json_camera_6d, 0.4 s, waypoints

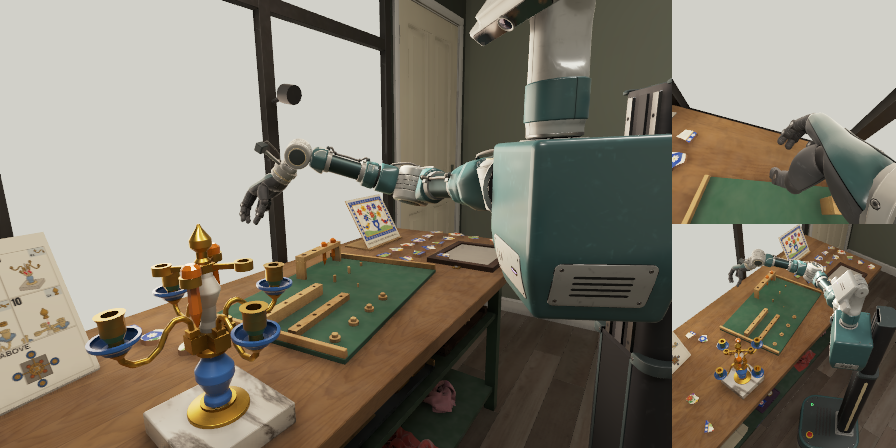R -233 -14 1019, -26 96 -12, -69 -10 71, 37, tips 15 21 124, 24 73 125, 6 73 125, -10 40 66, -21 39 60. Base. Camera 399, -4 -98 -19
{"arm": {"position": [-0.233, -0.014, 1.019], "rotation": [-0.670, -0.272, -0.691, -0.694, -0.103, 0.713], "gripper": 0.037, "thumb": [0.015, 0.021, 0.124], "index": [0.024, 0.073, 0.125], "middle": [0.006, 0.073, 0.125], "ring": [-0.010, 0.040, 0.066], "little": [-0.021, 0.039, 0.060]}, "base": [0.000, 0.000, 0.000]}

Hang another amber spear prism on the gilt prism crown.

{"arm": {"position": [-0.183, -0.012, 1.111], "rotation": [-0.912, -0.159, -0.379, -0.354, -0.163, 0.921], "gripper": 0.037, "thumb": [0.015, 0.021, 0.124], "index": [0.023, 0.073, 0.125], "middle": [0.006, 0.074, 0.125], "ring": [-0.010, 0.040, 0.066], "little": [-0.021, 0.039, 0.059]}, "base": [0.000, 0.000, 0.000]}
